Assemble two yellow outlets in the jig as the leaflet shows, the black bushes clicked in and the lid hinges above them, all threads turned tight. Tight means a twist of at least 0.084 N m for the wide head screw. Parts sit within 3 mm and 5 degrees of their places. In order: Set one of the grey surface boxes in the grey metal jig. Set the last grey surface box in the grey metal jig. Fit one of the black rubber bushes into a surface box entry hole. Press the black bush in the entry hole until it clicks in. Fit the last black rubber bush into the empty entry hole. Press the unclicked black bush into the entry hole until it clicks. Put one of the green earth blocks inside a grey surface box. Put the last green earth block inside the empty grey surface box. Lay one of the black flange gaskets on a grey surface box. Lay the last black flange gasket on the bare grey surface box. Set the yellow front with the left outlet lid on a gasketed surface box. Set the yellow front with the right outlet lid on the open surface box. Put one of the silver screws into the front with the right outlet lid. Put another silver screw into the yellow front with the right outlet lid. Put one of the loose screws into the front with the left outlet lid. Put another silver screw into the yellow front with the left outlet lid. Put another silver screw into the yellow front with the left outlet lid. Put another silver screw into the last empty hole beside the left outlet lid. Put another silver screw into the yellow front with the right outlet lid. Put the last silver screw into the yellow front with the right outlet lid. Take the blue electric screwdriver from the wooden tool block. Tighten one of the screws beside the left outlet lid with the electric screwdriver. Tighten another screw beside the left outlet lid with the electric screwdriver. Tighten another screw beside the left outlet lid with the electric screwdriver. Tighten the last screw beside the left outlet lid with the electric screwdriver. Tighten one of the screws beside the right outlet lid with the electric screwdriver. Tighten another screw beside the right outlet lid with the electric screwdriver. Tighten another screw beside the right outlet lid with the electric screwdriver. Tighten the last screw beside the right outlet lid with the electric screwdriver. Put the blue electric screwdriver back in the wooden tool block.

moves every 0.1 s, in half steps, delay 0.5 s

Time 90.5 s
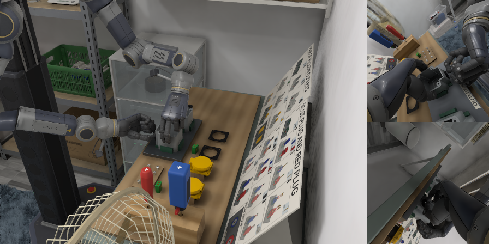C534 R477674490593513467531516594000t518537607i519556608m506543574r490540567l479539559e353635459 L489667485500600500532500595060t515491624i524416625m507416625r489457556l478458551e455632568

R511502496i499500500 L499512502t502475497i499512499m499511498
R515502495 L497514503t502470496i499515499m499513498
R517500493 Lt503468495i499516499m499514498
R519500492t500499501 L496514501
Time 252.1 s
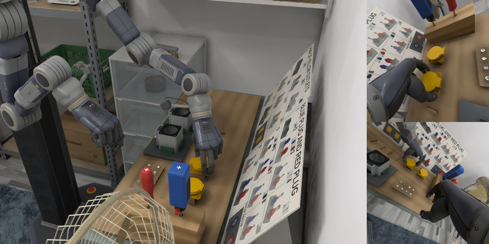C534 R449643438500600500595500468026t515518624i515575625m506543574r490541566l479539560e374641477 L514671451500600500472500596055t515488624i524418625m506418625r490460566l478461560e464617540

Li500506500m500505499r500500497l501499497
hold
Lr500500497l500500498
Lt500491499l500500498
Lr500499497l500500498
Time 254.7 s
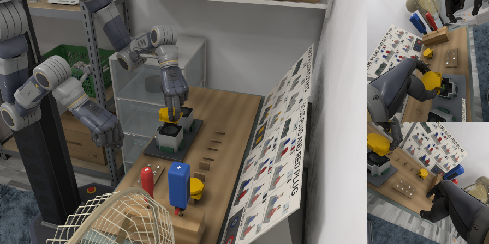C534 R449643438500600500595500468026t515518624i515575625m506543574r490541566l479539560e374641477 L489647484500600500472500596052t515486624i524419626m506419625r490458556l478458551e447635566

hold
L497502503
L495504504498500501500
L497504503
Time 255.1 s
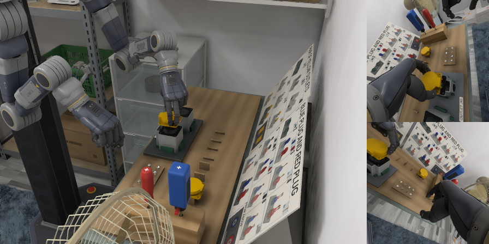C534 R449643438500600500595500468026t515518624i515575625m506543574r490541566l479539560e374641477 L489650485500600501472499596052t515486624i524419626m506419625r490458556l478458551e446636566

L499504502
L499508502
L498510501
L498514501
L498516501
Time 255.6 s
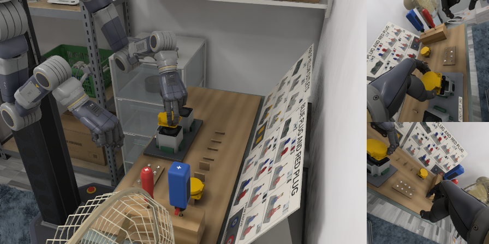C534 R449643438500600500595500468026t515518624i515575625m506543574r490541566l479539560e374641477 L488650485500600500472500596052t515486624i524419626m506419625r490458556l478458551e445636567

L499516502
L499516502
L499518502
L501520502
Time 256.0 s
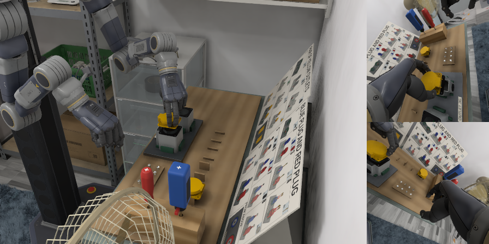C534 R449643438500600500595500468026t515518624i515575625m506543574r490541566l479539560e374641477 L488652485500600500472500596052t515486624i524419626m506419625r490458556l478458551e444637567

L500520500
L498516501
hold
L499504502
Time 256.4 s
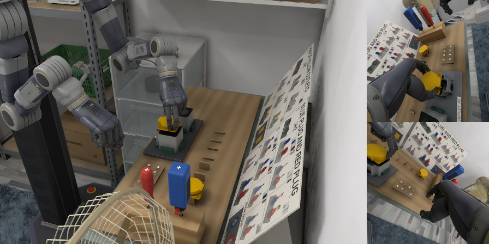C534 R449643438500600500595500468026t515518624i515575625m506543574r490541566l479539560e374641477 L488655485500600500472500596052t515486624i524419626m506419625r490458556l478458551e443637568

hold
hold
Lt501493500i499504500m500503500r500499500
Lt500498500i500501500m500501500
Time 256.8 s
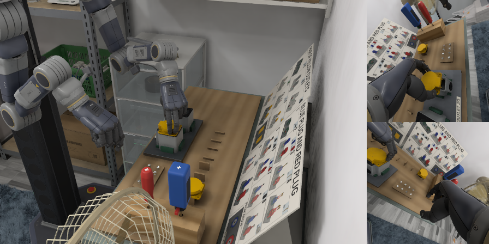C534 R449643438500600500595500468026t515518624i515575625m506543574r490541566l479539560e374641477 L489659485500600500472500596052t515486624i524419626m506419625r490458556l478458551e441638568

Lt500501500i500499500m500499500r500501500
Lt500502500i500498500m500498500r500501500
Lt500503500i500497500m500497500
L498502501t500504500i500496500m500496500
Li500497500m500496500
Lm500496500
Lm500497500
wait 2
Lt500495500i500503500m500503500r500502510l501503509
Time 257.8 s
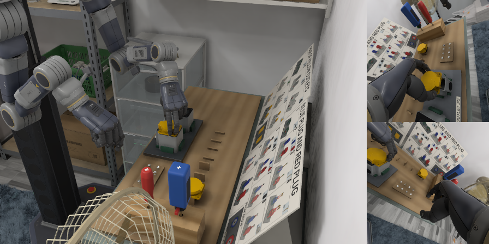C534 R449643438500600500595500468026t515518624i515575625m506543574r490541566l479539560e374641477 L489659485500600500472500596061t515490624i524414626m506415625r490458556l478458550e441638568

Li500510500m500511500
Lt500495500m500511500
Lt500496500i500505500m500505500
Lt500498500i499500500m500499500
Lt500492500i499501500m500501500r500499499l500499499
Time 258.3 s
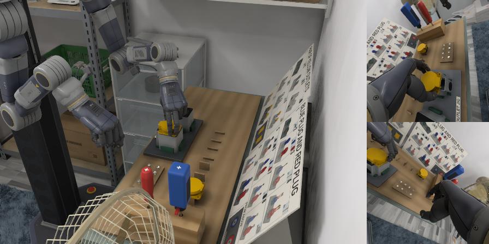C534 R449643438500600500595500468026t515518624i515575625m506543574r490541566l479539560e374641477 L488659485500600500472500596063t515491624i524414626m506412625r490459558l478460552e441638568

Lt501490499i499503499m500503499r500500497l501500497
Li500504499l501499497
Li500506499m500505499r500500497
Lr500500497l501500498
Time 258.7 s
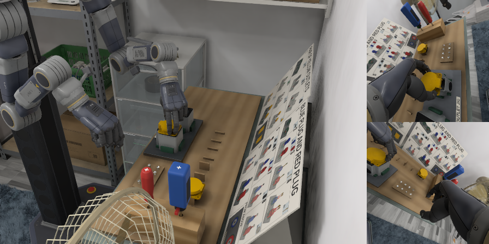C534 R449643438500600500595500468026t515518624i515575625m506543574r490541566l479539560e374641477 L488659485500600500472500596054t515489624i524420626m506419625r490460566l479461559e441638568

Ll500500498
Li499505500r500500497l500500498
L500496500
L500494500r500499497l500499498
L500500500
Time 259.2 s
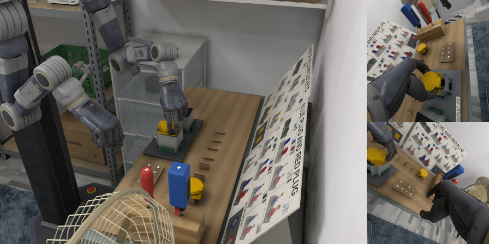C534 R449643438500600500595500468026t515518624i515575625m506543574r490541566l479539560e374641477 L488659485500600500472500596052t515487624i524420625m506420625r490460561l479461555e441638568

L500506500499502498500
L499508502t500491499r500499498l500499498
L499506502500500500500
hold
Lr500498499
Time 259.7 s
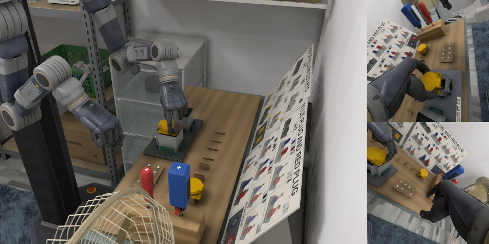C534 R449643438500600500595500468026t515518624i515575625m506543574r490541566l479539560e374641477 L489658485500600500472500596053t515487624i524420626m506420625r490459558l478460553e442638568

hold
hold
Lt500495500i500502500m500502500
Lt500499500i500500501m500500501r500501500
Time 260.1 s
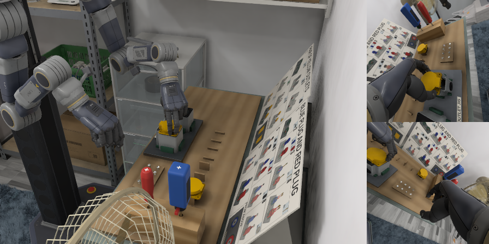C534 R449643438500600500595500468026t515518624i515575625m506543574r490541566l479539560e374641477 L489659485500600500473500596052t515487624i524420626m506420625r490458556l478459551e441638568

Lt500502500i500498500m500498500
Lt500503500i500497500m500497500
Lt500504500i500496500m500496500
Lt500504500i500496500m500495500r500501502l500501501
Lt500504500m500494500r500501504l500501503
Lt500501500l501503504
Lm500495500r500501506l501501506
Lm500497501l500500504
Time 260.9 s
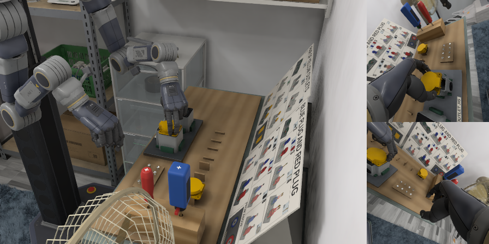C534 R449643438500600500595500468026t515518624i515575625m506543574r490541566l479539560e374641477 L489659485500600500473500596060t515491624i524416626m506417625r490458556l478459551e441638568

Lr500501504l500500502
Ll500500502
Lm500499501r500500502
hold
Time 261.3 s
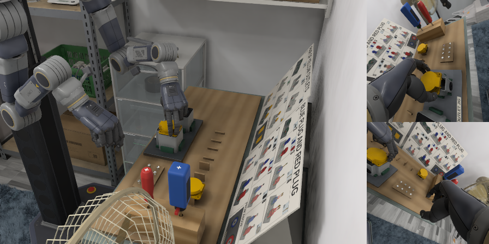C534 R449643438500600500595500468026t515518624i515575625m506543574r490541566l479539560e374641477 L489659485500600500473500596065t515493624i524414626m506412624r491460562l479461556e441638568

Lm500500501l501500501
hold
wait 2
L499482502m500501500
L497460505
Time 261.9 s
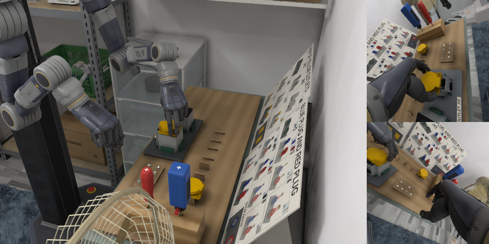C534 R449643438500600500595500468026t515518624i515575625m506543574r490541566l479539560e374641477 L489659485500600499473501596065t515493624i524414626m506412625r491460565l479461559e441638568

L499454517500492500500
L498462536500484500500
L497474559500474500500
L496484576500468500500
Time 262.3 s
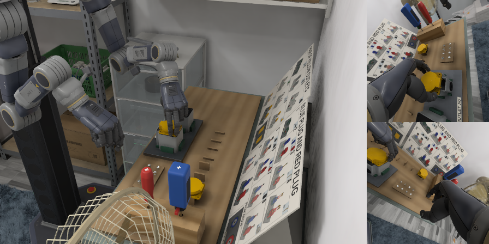C534 R449643438500600500595500468026t515518624i515575625m506543574r490541566l479539560e374641477 L489656485500600500473500596065t515493624i524414626m506412626r491460566l479461559e442638568

L498488582500466500500
L498490582501464502500
L498492582501464502500
L498492582502464499500
